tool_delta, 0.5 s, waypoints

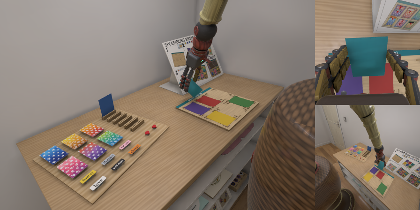R 139 382 882, -13 92 36, 70 -17 69, 76. Base. Camera 489, -2 49 87, 100 5 0

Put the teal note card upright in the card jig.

R428631519517462504498
